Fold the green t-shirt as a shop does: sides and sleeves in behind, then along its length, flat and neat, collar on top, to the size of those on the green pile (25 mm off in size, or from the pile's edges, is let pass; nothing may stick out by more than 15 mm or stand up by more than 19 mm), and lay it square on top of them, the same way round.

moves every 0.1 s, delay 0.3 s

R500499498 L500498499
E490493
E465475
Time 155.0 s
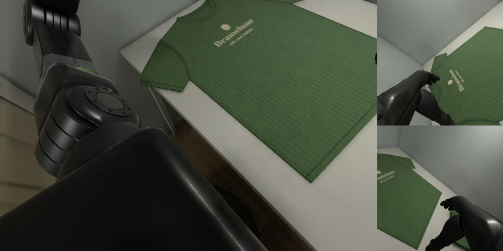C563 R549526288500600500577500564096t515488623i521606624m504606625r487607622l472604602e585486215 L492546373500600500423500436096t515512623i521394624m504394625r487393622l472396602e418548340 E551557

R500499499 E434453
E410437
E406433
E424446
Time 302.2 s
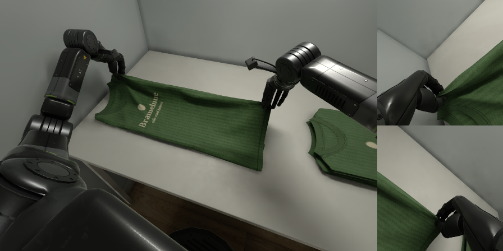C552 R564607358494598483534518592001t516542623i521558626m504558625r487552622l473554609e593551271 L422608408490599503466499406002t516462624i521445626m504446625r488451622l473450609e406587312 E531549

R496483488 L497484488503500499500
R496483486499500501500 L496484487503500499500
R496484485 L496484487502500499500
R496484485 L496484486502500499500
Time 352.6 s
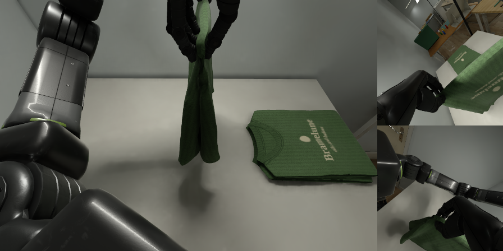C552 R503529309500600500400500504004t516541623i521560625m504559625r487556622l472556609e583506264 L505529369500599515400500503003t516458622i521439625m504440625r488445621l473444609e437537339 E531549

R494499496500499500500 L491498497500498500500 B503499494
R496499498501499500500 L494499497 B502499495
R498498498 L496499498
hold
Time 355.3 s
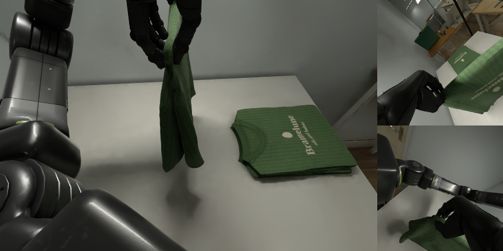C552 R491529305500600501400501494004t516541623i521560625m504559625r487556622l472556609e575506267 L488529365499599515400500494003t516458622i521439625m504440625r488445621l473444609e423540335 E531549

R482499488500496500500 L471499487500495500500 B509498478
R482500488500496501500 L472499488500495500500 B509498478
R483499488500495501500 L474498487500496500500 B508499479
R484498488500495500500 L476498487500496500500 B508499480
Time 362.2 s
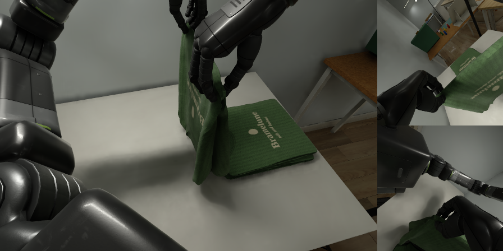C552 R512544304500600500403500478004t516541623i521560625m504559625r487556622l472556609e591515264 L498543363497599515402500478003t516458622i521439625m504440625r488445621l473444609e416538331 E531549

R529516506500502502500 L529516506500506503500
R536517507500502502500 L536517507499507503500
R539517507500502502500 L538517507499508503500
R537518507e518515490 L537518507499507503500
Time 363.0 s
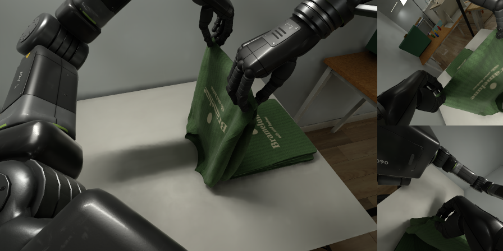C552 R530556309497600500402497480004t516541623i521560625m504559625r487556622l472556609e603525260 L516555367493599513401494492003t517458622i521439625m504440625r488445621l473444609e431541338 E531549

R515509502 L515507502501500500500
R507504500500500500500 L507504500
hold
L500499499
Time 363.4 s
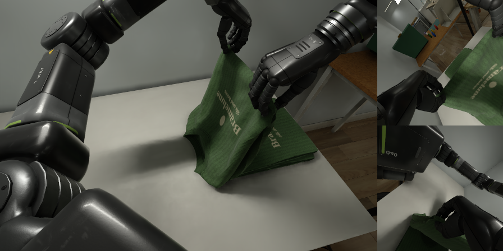C552 R541562311495600499402495482004t516541623i521560625m504559625r487556622l472556609e608530257 L527562369491599513400492494003t517458623i521439625m504440625r488445621l473444609e440541340 E531549

R500499498
hold
hold
hold
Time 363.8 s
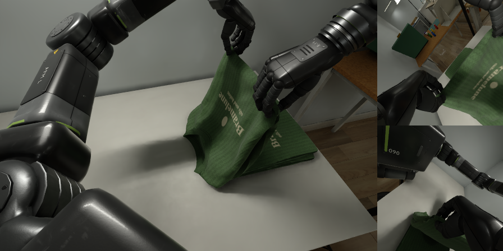C552 R543564312495600499402495482004t516541623i521560625m504559625r487556622l472556609e608531256 L529563370491599514401492494003t517458623i521439625m504440625r488445621l473444609e442542340 E531549

R501499499 L501498498
hold
L501498498
R500499499
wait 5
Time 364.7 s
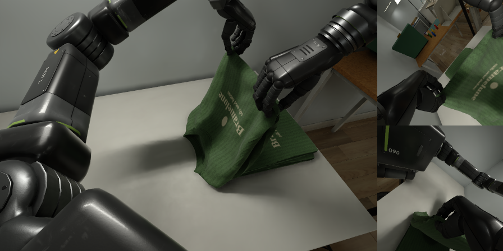C552 R543564312495600499402495482004t516541623i521560625m504559625r487556622l472556609e608531256 L529563370491599514401492494003t517458623i521439625m504440625r488445621l473444609e442541340 E531549

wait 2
R503501499 L503501499
R506503499 L506503500
R510506500500501500500 L510506501
R513508501 L512508501501500500500
R516511502500501500500 L515511501502501499500
R517513502500501500500 L518514502
R518514502 L519515503502500499500
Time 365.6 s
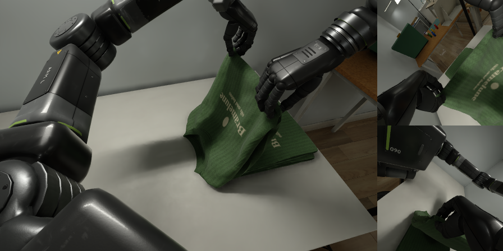C552 R545566313495600499402495483004t516541623i521560625m504559625r487556622l472556609e610533256 L532565371491599514401492494003t517458623i521439625m504440625r488445621l473444609e445542341 E531549

R519515502500501500500 L519515503502500499500
R519515502501501500500 L518515503502500499500
R519516503e505508495 L518515503502500500500
R519516503500501501500e504507496 L518515502502499501500
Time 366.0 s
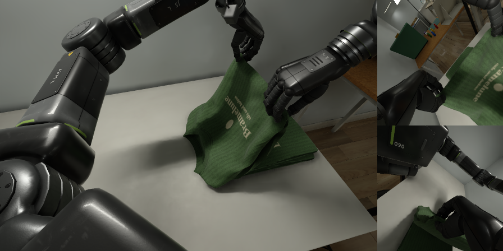C552 R552571314495600499401495484004t516541623i521560625m504559625r487556622l472556609e612537254 L539571372492598516400493495003t517458622i521439625m504440625r488445621l473444609e450545341 E531549

R518516503500501501500 L518515502503499501500
R518516503 L518516502
R518516503501501500500 L518517503502500500500
R518516503 L518517503502499500500
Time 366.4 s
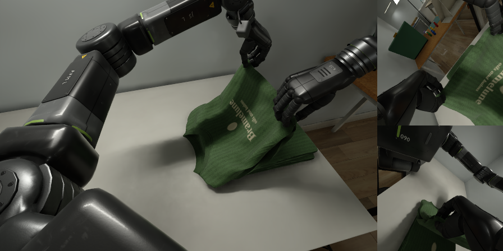C552 R560578316494600499401494485004t515541623i521560625m504559625r487556622l472556609e613540252 L546578374492598518400493494003t517458622i521439625m504440625r488445621l473444609e456547341 E531549

R518516502500501501500 L518516503503498500500
R517515502500501501500 L517516503503498500500
R517516503 L518516502503498500500
R517516503501501500500 L517516503502498500500
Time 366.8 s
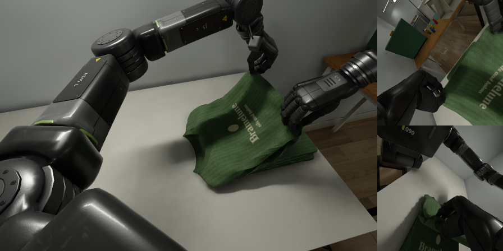C552 R567585318493600500401493486004t515541623i521560625m504559625r487556622l472556609e614545251 L554585376491597521401492493003t517458622i521439625m504440625r488445621l473444609e463550341 E531549

R517516503 L517515503502498500500
R518516503500501500500e499506501 L517516503502498500500
R517516503500501500500e498505502 L518516502503497500500
R517516503 L517517503503497500500
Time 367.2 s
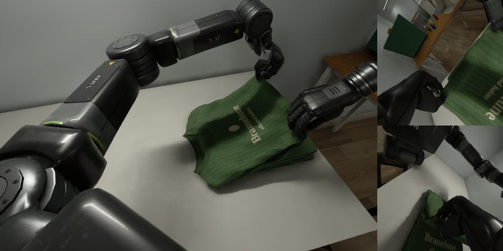C552 R574593319492600500401492488004t515541623i521560625m504559625r487556622l472556609e615549251 L561592377490597523401492490003t517458622i521439625m504440625r488445621l473444609e470553340 E531549

R517516503501501500500 L517516503503498499500
R517516503 L516517503502498499500
R517516503500501500500 L517517502502498499500
R517517503500501500500 L517516503503498500500
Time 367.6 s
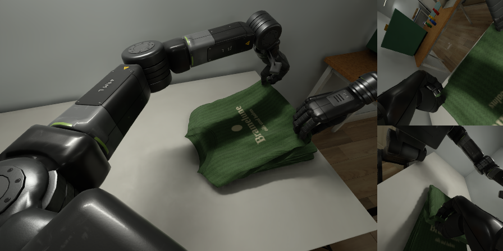C552 R581600321492600500401492489004t515541623i521560625m504559625r487557622l472556609e614552251 L568599379489596526401492486003t517458623i521439625m504440625r488445621l473444609e478555337 E531549

R517517502 L516516503503498500500
R516518502501501500500 L516517503502498499500
R515517503 L515518502502498499500
R512516502500501499500 L512516502502498499500
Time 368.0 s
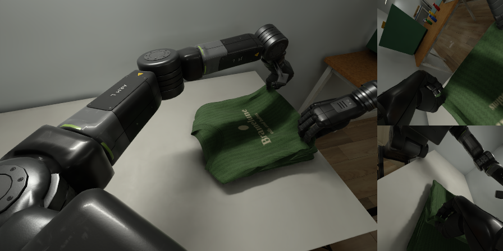C552 R588607323491600500401491490004t515541623i521560625m504559625r487557622l472556609e613556253 L575607381488595529402493483003t517458622i521439625m504440625r488445621l473444609e486558334 E531549

R510512502500501499500 L510513502
R507509501 L506509501501499500500
R505506500 L505506500501499500500
R502503500 L502503500
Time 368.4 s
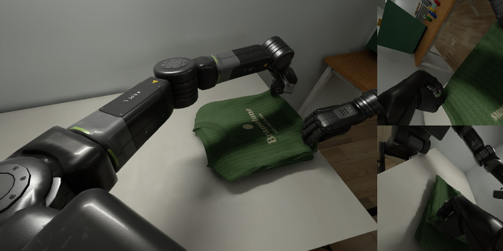C552 R594614324491600501401491491004t515541623i521560625m504559625r487557622l472556609e610559255 L581614382488595530402494480003t516458622i521439625m504440625r488445621l473444609e493561330 E531549

hold
hold
hold
hold
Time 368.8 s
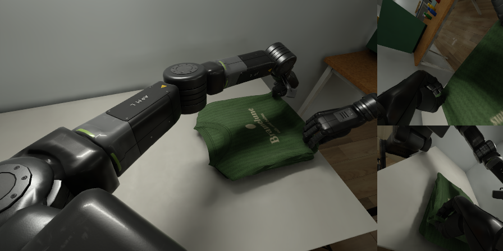C552 R596617325491600501401491491004t515541623i521560625m504559625r487557622l472556609e609560256 L583617382488594531402494479003t516458622i521439625m504440625r488445621l473444609e496562328 E531549

hold
R498498499 L497498500
hold
hold
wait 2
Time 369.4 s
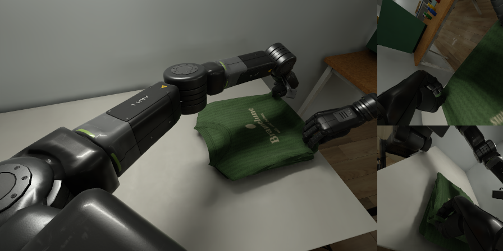C552 R596617325491600501401491491004t515541623i521560625m504559625r487557622l472556609e609560256 L583617383488594531402495479003t516458622i521439625m504440625r488445621l473444609e496562328 E531549

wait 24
R496496499 L496496499
R493494498 L493494498499500500500
R490490497e505493497 L489490498498501500500
R488488496500499499500 L486487496498501499500
R485485495500498499500 L483484496498501499500
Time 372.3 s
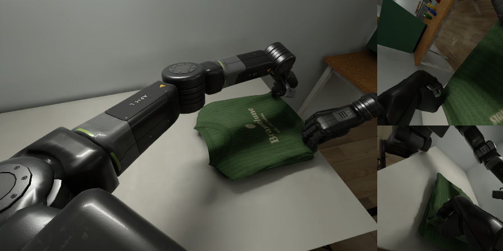C552 R595616325491600501401492491004t515541623i521560625m504559625r487557622l472556609e609560256 L582616383488594530402494479003t516458622i521439625m504440625r488445621l473444609e494562329 E531549

R481483495501498499500 L481482496497501499500
R480481495501499499500 L480480496497502500500
R481481495501499499500 L480480495497502500500
R481481495 L481480495496502499500
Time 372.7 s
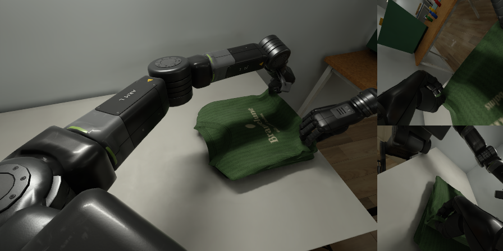C552 R589610323493600501401493489004t515541623i521560625m504559625r487556622l472556609e612556253 L576610381490596528402495481003t516458622i521439625m504440625r488445621l473444609e485560334 E531549

R481481495501499500500 L481481496496502499500
R482481495501499500500 L481481496496503499500
R482481495501499500500e502489498 L481481495496503500500e484490505
R482481495501499500500 L481480496496502500500
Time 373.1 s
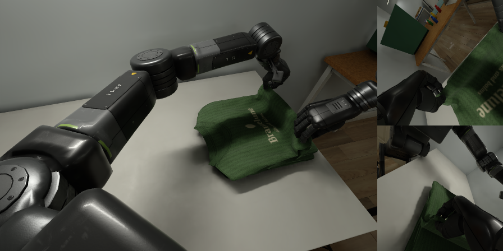C552 R582603321494600503401494488004t515541623i521560625m504559625r487556622l472556609e614553251 L568602379491597523401495484003t517458622i521439625m504440625r488445621l473444609e476557338 E531549

R481480495502499499500 L482479496496502500500
R482481495 L482482495495502499500
R482481495501499500500 L482481495496503499500
R482481494501499500500 L482481495496502499500
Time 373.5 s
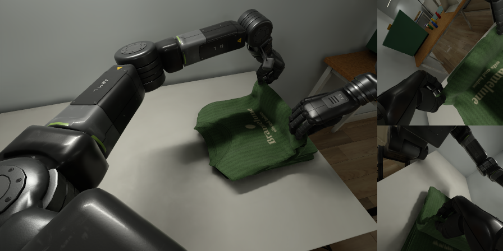C552 R575596320494600504401495486004t515541623i521560625m504559625r487556622l472556609e615549250 L561595378492598519401495488003t517458622i521439625m504440625r488445621l473444609e469554340 E531549

R481480495502499500500 L482480495496502499500
R482480495502499500500 L482480495496501499500
R482481495502499500500e499487500 L481480496497501499500
R482481494503499499500e499487501 L482481496497501499500
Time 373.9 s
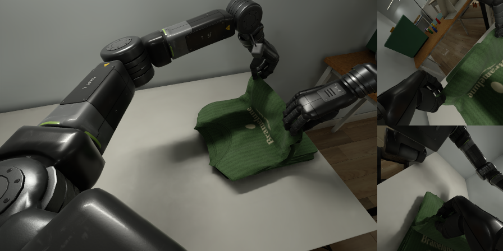C552 R568589318495600506401496485004t515541623i521560625m504559625r487556622l472556609e616546249 L554588376495599513400496491003t517458622i521439625m504440625r488445621l473444609e462552341 E531549

R482481494503499499500 L482481495496501499500
R482481494503499500500 L482481495496501499500
R482481495502499500500 L482480496497501498500
R482480495502499499500 L482480495497501498500
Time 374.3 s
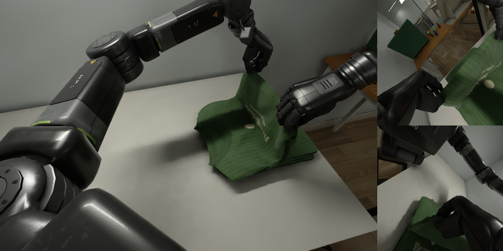C552 R560581317496599510401498483004t515541623i521560625m504559625r487556622l472556609e616541249 L547581374497600509400497493003t517458622i521439625m504440625r488445621l473444609e456550341 E531549

R481480494502499499500 L481481495496501499500
R482480494503499500500 L482480495496501499500
R483481494503499500500e497488501 L483480495496500499500
R483481495503499500500e496488502 L483480495496500499500
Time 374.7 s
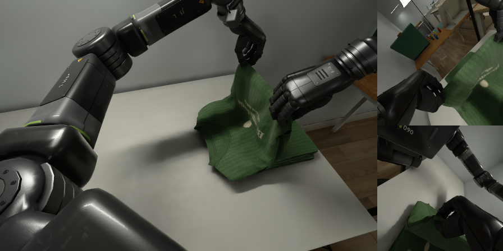C552 R553573315497599513402499482004t516541623i521560625m504559625r487556622l472556609e614537250 L540573373499600504400499494003t517458622i521439625m504440625r488445621l473444609e449548341 E531549

R483480494503499501500e495487503 L483481495496500499500
R483480495503499501500e496490502 L483480495495500499500
R483480494503499501500 L483479495495500499500
R483481494503498500500 L483480496496500499500
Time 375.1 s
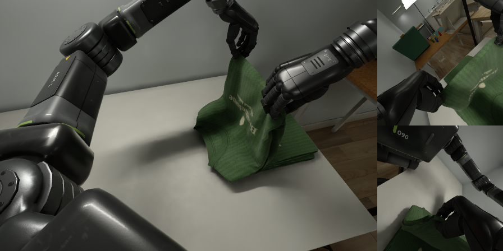C552 R546566313496599516402500480004t516541623i521560625m504559625r487556622l472556609e613532251 L533566371501600498400501495003t517458622i521439625m504440625r488445621l473444609e444546341 E531549

R484479495 L483479496496500499500
R484479495503499501500 L484479495496500500500
R485479494503500501500 L485478495496500500500
R486477494503500501500 L486477496496500499500
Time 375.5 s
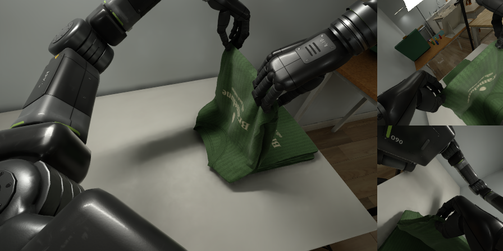C552 R539558312496598520402500478004t516541623i521560625m504559625r487556622l472556609e611528252 L526558369502600492400502494003t517458622i521439625m504440625r488445621l473444609e440544340 E531549

R487476494503500501500e493484501 L487476496496500499500
R487476495503500501500 L487476496496500499500
R487477495503500501500 L487477495496500500500
R486479495503500501500 L486478495496500500500
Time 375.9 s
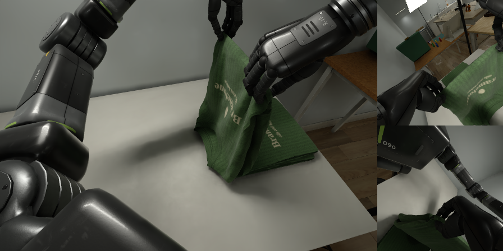C552 R533550310494597524402500478004t516541623i521560625m504559625r487556622l472556609e609523253 L520549368504599487400503494003t517458622i521439625m504440625r488445621l473444609e438540339 E531549

R485480495504500501500 L485480495496500500500
R484483494 L483483495
R482485494 L481484494499499500500
R480487493 L480486494
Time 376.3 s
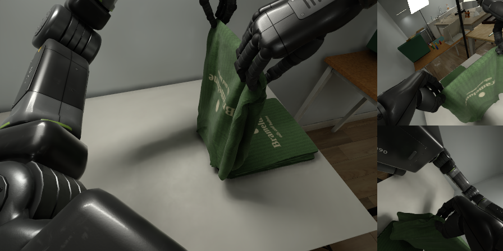C552 R527541309493596528402500478004t516541623i521560625m504559625r487556622l472556609e606518253 L514541366504598481400503494003t517458622i521439625m504440625r488445621l473444609e437537339 E531549

R478488493e486485505 L478487493500498500500
R480490494e487486504 L480489494
R483492494e489491505 L483491494
R487495495e492496505 L488495495499499501500
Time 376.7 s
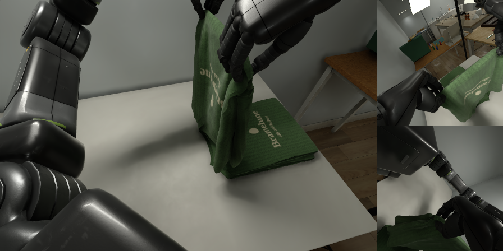C552 R519536307493596528402500478004t516541623i521560625m504559625r487556622l472556609e602514255 L506536365505598480400503492003t517458622i521439625m504440625r488445621l473444609e432536337 E531549

R491496496 L491496496
hold
R499498498
hold
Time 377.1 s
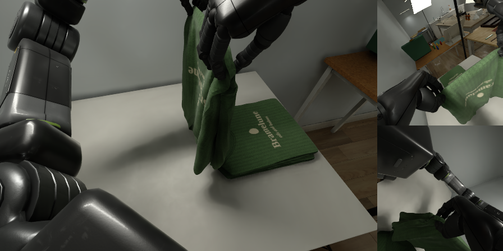C552 R514534306493596529402500478004t516541623i521560625m504559625r487556622l472556609e599511257 L501534363504598480400503491003t517458622i521439625m504440625r488445621l473444609e428536336 E531549

hold
hold
hold
R501499497 L501498498
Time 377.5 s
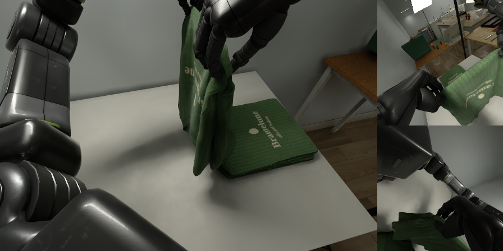C552 R513534306493596529402500478004t516541623i521560625m504559625r487556622l472556609e598511257 L500534363504598480400502491003t517458622i521439625m504440625r488445621l473444609e428536336 E531549

hold
hold
L501499498
hold
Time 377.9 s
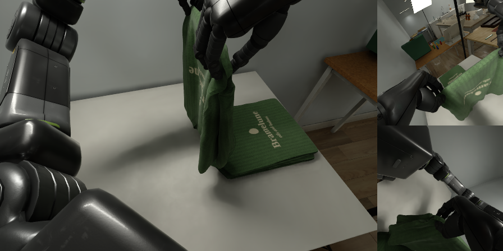C552 R513534306493596529402500478004t516541623i521560625m504559625r487556622l472556609e599511257 L500533363504598480400502491003t517458622i521439625m504440625r488445621l473444609e428535336 E531549

hold
hold
hold
hold
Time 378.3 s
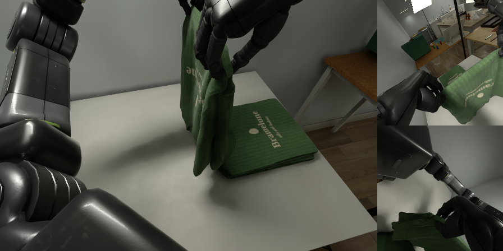C552 R513534306493596529402500478004t516541623i521560625m504559625r487556622l472556609e599511257 L500534363504598480400502491003t517458622i521439625m504440625r488445621l473444609e428536336 E531549

hold
hold
hold
hold
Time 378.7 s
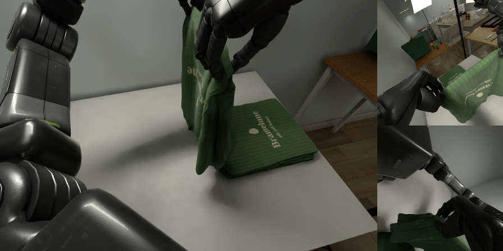C552 R513534306493596529402500478004t516541623i521560625m504559625r487556622l472556609e599511257 L500534363504598480400502491003t517458622i521439625m504440625r488445621l473444609e428536336 E531549

hold
hold
hold
hold
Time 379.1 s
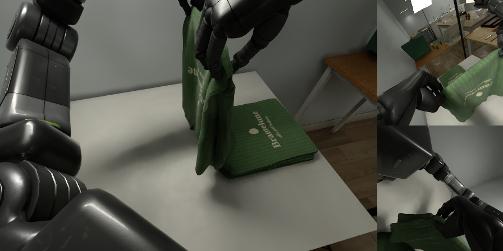C552 R513534306493596529402500478004t516541623i521560625m504559625r487556622l472556609e599511257 L500534363504598480400502491003t517458622i521439625m504440625r488445621l473444609e428536336 E531549

hold
R499499500500501499500 L501498500501501500500
R497499501499502499500 L502498502502502500500
R495498503498504499500 L504497504503503500500
